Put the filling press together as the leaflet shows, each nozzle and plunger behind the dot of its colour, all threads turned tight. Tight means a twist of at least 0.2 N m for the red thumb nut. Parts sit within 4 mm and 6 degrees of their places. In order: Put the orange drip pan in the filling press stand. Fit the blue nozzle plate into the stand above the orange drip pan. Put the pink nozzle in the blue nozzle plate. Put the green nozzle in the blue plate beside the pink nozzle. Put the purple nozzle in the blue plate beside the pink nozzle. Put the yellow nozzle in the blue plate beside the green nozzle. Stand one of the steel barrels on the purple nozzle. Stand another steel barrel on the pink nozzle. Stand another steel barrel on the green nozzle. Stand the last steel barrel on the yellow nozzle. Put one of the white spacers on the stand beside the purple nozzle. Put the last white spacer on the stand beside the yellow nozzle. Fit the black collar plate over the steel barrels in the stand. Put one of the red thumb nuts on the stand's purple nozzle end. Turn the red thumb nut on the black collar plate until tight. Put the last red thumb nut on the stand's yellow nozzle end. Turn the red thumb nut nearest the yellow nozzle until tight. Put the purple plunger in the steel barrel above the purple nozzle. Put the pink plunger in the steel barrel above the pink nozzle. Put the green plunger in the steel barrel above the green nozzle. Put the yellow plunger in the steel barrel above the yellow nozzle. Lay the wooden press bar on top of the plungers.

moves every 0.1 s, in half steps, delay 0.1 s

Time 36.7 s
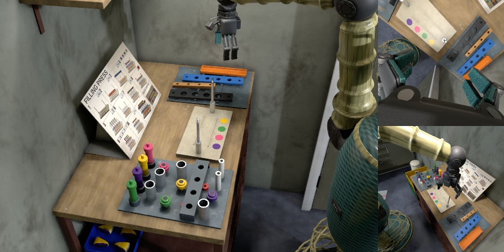C541 R523708589500600499482501598112e599619501

hold
B500500495
B500500484
B500500469
R504500502 B500500454
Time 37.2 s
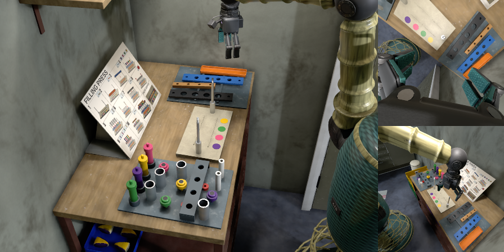C541 R527708593500600499486501599112e600619502

R505500503 B500500443
B500500435
R502498501 B500500432
B500500433
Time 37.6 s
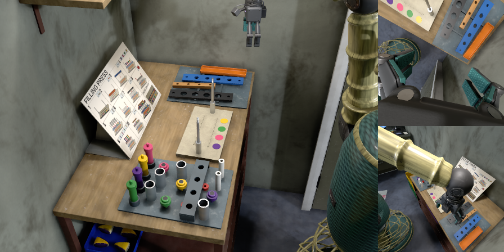C541 R549708611500600499501501600112e608619511

B500500437
B500500445
B500500456
R497500496 B500500470
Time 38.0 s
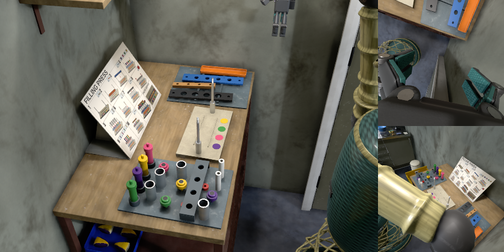C541 R583708630500600499522501598112e618619519

R496500498 B500500486
R495498497
hold
hold
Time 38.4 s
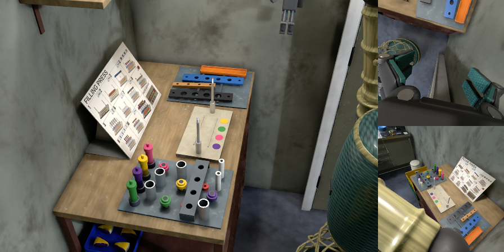C541 R589708632500600499526501597112e621619520

hold
R500500500
hold
hold
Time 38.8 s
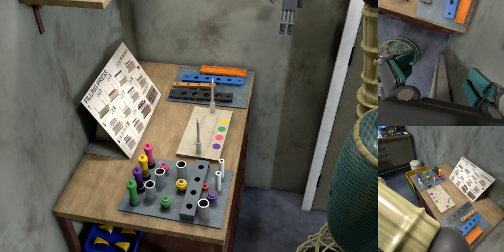C541 R589708632500600499526501597112e621619520

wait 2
R492498502
R477496508
R460494515e468508513
R444494520503500499500e453512516
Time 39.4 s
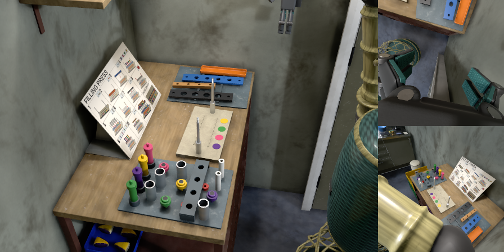C541 R587708632500600499526501597112e620619521

R426492524e448516520
R413494526503500499500e440520527
R404500528e432526530
R393504527502498501500e431528531
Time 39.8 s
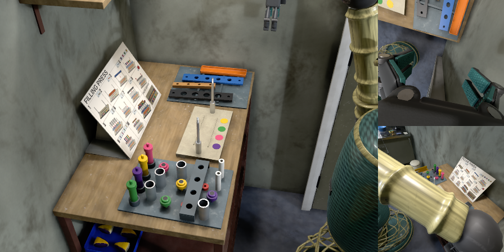C541 R571706638501600501526499597112e608623526

R390506523e431532531
R390510519e431534531
R394516516499498502500e437536530
R400520513499496502500e442536528
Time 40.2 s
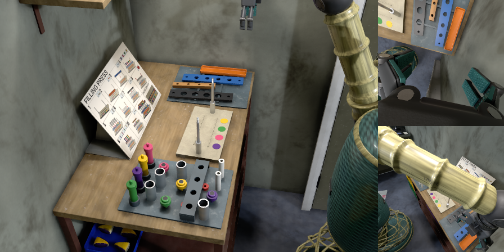C541 R550707643501600501525499597112e592630533

R415520507e451532524
R430516504499498502500e461526518
R447512501e472520514
R465510502501498503500e482514508
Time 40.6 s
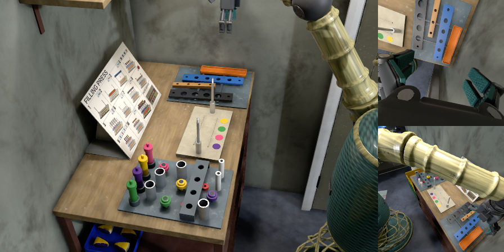C541 R530711646501600500523499597112e580638539

R484506500
R496500498
hold
hold
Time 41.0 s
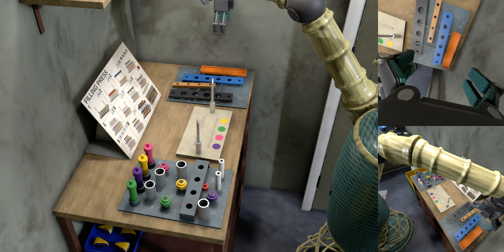C541 R523713646500600500522500597112e578640540

hold
R503522506500500500460
R507546513500500500460
R509572521498500499460
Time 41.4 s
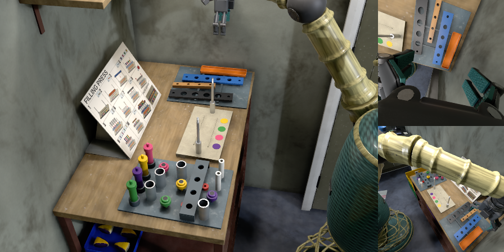C541 R523715647500600500522500597109e578640540

R512586524499500502472e483518527
R514592525e480522528
R514594525500500500500e481522535
R514594525e482524538
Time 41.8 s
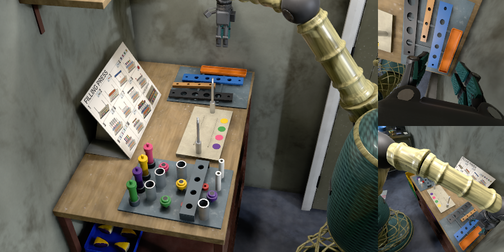C541 R525731651500600500522501597064e574643546

R514596525e483526541
R512590524e483526541
R511580522e484526539
R508566518e489522533
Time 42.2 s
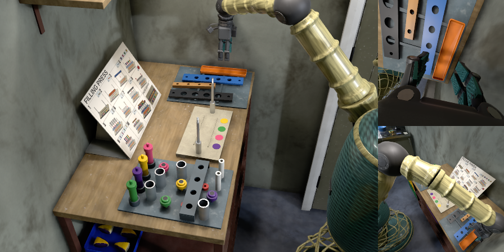C541 R529754658500600499522501597064e570649555

R507550513e491518525
R505532507e493512517
R503518504e497508510
R502508501500500500500e500504504
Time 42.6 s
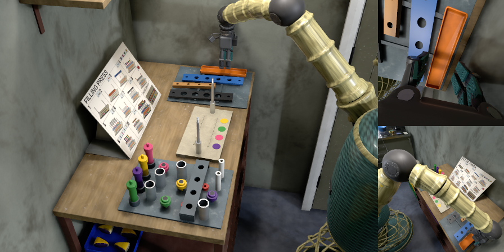C541 R530766661500600499522501597064e568653561

Re499502502
hold
hold
hold
hold
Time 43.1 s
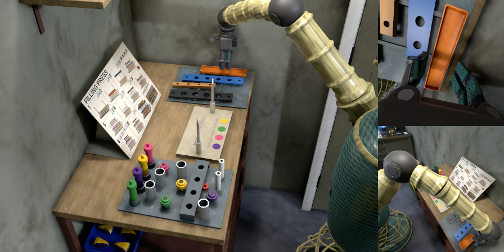C541 R530767661500600499522501597064e568654562

hold
hold
hold
R501496498
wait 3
R501516498
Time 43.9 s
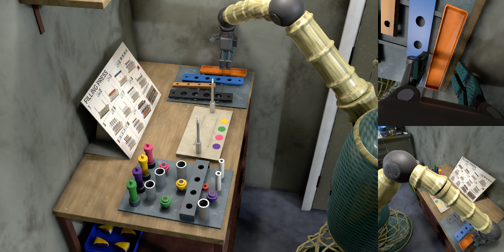C541 R530767661500600499522501597064e568654562

R502532496
R502532496
R501524498
R499514497
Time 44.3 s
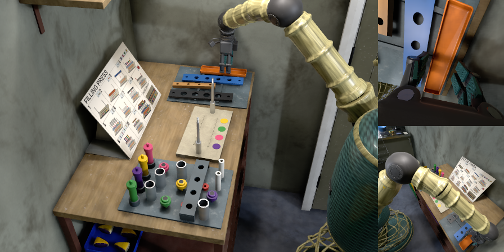C541 R531772661500600499522501597064e568655563

R498508499
R498504499
hold
R501498498500500500482
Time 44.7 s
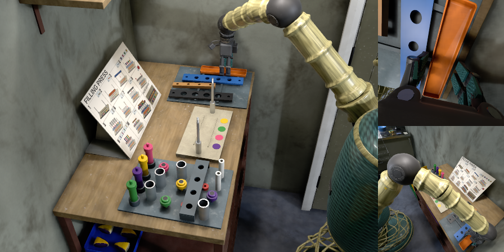C541 R530775661500600499522501597064e567656564

hold
hold
R500500500
hold
